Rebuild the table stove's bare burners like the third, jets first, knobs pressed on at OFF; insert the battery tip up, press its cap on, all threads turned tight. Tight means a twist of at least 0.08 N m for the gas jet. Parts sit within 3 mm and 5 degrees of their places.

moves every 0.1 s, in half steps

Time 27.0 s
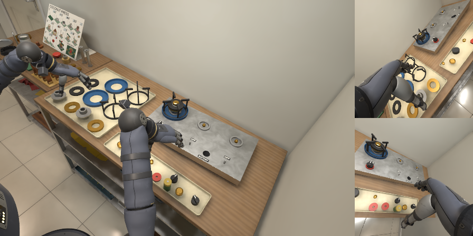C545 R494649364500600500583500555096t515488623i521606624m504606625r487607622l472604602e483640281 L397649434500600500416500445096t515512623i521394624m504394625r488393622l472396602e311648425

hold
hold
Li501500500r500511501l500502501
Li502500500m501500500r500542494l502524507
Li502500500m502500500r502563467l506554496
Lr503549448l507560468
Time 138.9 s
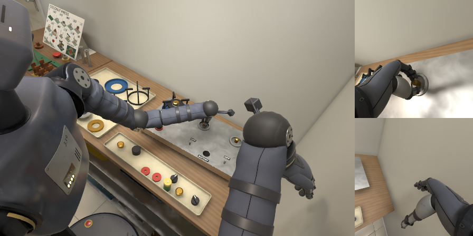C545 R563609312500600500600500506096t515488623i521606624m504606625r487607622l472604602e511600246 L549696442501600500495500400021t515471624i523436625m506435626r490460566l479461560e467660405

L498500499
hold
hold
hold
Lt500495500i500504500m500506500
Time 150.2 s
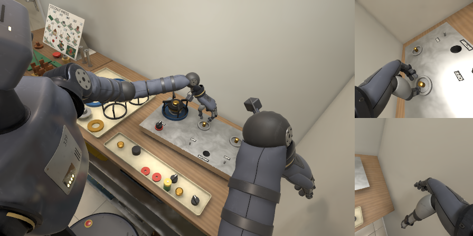C545 R562609313500600500600500506096t515488623i521606624m504606625r487607622l472604602e511600246 L548687443500600499405500530024t515472624i523434625m506434625r491460566l479461560e450647436

hold
hold
hold
L496474502t500496500i500504500m501504500
L488448506500494500500
L460432522501472498500t500496500i500504500m500504500
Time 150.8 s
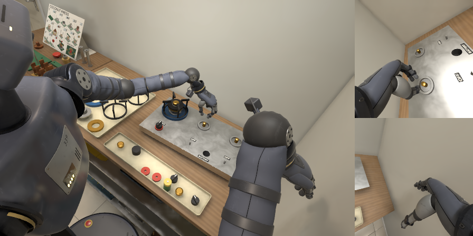C545 R563609313500600500600500506096t515488623i521606624m504606625r487607622l472604602e511600246 L547679444500600499403501526017t515469624i523437625m507437625r491460566l479461560e449646437

L428432538500452497500t500495499r500500499l500500499
L407442549499446494500t500499500l500499500e397490529
L397458555499444494500t500495498i500503499m500503499l500500499e395498515
L395472558500444497500t500502500i500499500m500499500l500500501e400506499
L395480558501444498500t501494498i500503499m500503499l500500499e411516484
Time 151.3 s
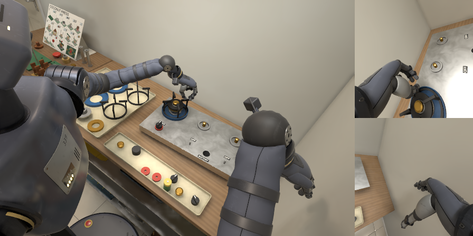C545 R562609313500600500600500506096t515488623i521606624m504606625r487607622l472604602e511600246 L520666458505600501404505474012t515466623i523439625m506439625r491460566l479461559e422645443

L393488557501446498500t501487496i499506498m500506498r500500497l500500497
L392494558501446498500t502481493i499509497m500509496l501500497
L390498561501446498500t499508503i501496502m500496502r499500501l500500502
L390504561501446498500i501494502l500500502
L391508560503448500500r500500502l500500502
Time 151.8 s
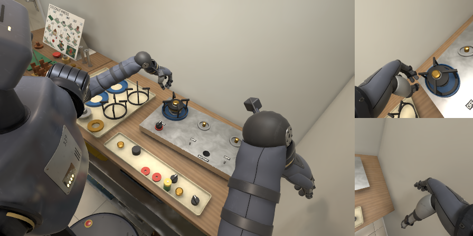C545 R562609313500600500600500506096t515488623i521606624m504606625r487607622l472604602e511601246 L491665475507600505429509430011t515465624i524440625m506439625r490460565l479461559e402652433

L391512560503448500500
L391514560503448500500r500500501
L391518560503448500500
L392524558504448501500
L392530558503448502500
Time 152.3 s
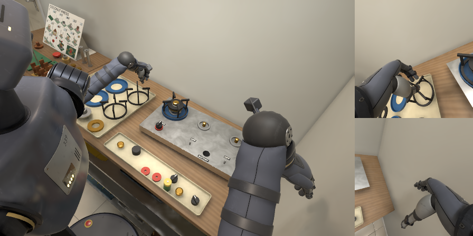C545 R562609313500600500600500506096t515488623i521606624m504606625r487607622l472604602e511601246 L461669492505599512470513405015t515468625i524439625m506438626r490460566l479461559e393658421

L393534557502448501500e486512472
L396540556503448500500e491512475
L399546556504448501500e499514479
L401554553503448502500e508514483
L408566550503448502500e517514488
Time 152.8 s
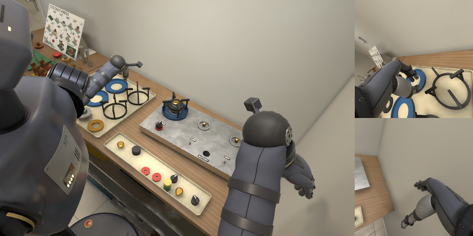C545 R562609313500600500600500506096t515488623i521606624m504606625r487607622l472604602e511600246 L433680507498599516518516403015t515468625i524439625m506438626r490460566l479461559e391661415

L417576545503452502500
L436584534502464504500
L459586521500476503500
L478572509502488501500
L492552501
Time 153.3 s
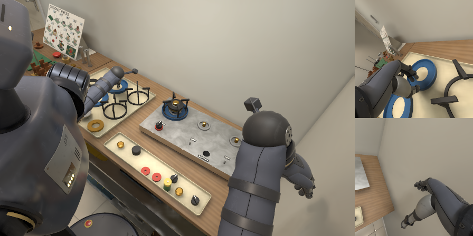C545 R562609313500600500600500506096t515488623i521606624m504606625r487607622l472604602e511600246 L420700515493598517542518411015t515468625i524439625m506438626r490460566l479461559e396665413

L500528497
L501510498
hold
hold
hold
L507512500497500500500
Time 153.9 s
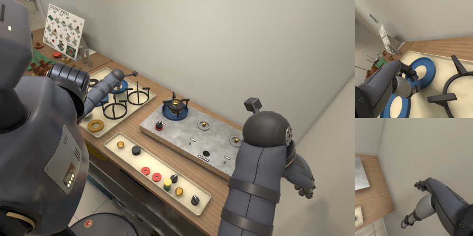C545 R562609313500600500600500506096t515488623i521606624m504606625r487607622l472604602e511600246 L421702515493598517541518411015t515468625i524439625m506438626r490460566l479461559e397666412

L512524501
L507534500
L503538500
L500534500e501502498
L500526500
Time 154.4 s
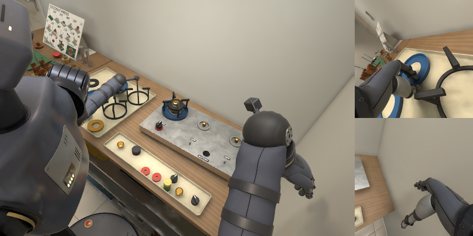C545 R562609313500600500600500506096t515488623i521606624m504606625r487607622l472604602e511601246 L422711515493599516541517411015t515468625i524439625m506438626r490460566l479461559e400666412

L498514499
hold
hold
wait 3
Lt501502500
Lt500499500i500502500m500503499
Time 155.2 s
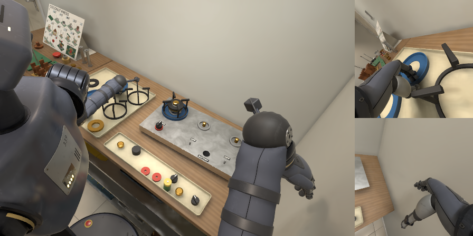C545 R562609312500600500600500506096t515488623i521606624m504606625r487607622l472604602e511601246 L422712515493598516541517411013t515466624i524439625m506438626r490460566l479461559e400667412

Lt500497500i500504500m500506499
Li500504500m500505500
Lt500497500i500505500m500504500
Lt500497500i500505500m500498500
Lt500497500i500505500
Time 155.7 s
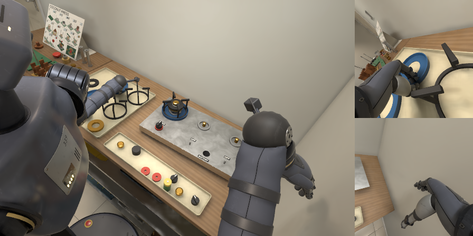C545 R562609312500600500600500506096t515488623i521606624m504606625r487607622l472604602e511601246 L422712515493598516541518411004t515463624i524445626m506443625r490460566l479461559e400667412

Lt500497499i499502499m500502499
Lt502479491i497510495m499512495r500499498l500500499
Lt505463479i495518490m499520490r500500497l501500497
Lt507458473i495523488m499520488r500500497
Li493521489r500500497l501499497
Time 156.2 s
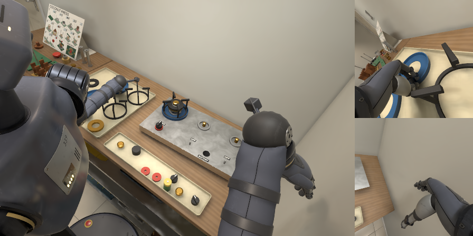C545 R562609312500600500600500506096t515488623i521606624m504606625r487607622l472604602e511600246 L422712515493598516541518411000t515460623i525447624m505446624r490460563l479461557e400667412

Lr500500497
Li494521489m499520488r500500497l500500498
Lr500500497l500500498
hold
L498504499500500500500i494522488r500499497l500499498
L498496499505500504500
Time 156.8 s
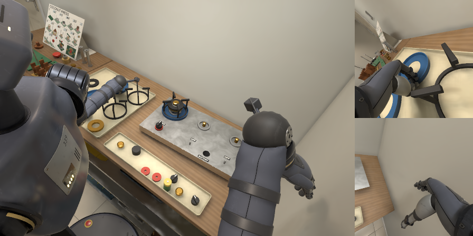C545 R562609312500600500600500506096t515488623i521606624m504606625r487607622l472604602e511600246 L422712515493598516541518411000t515459623i524446625m507446624r490460559l479460553e400667412

L500484497511500506500
L502466497520500507500r500499499l500499499
L504454495527500511500
L502446494532500514500
L502444494533500516500t507462475i494523488m497522485r499499499l500500499
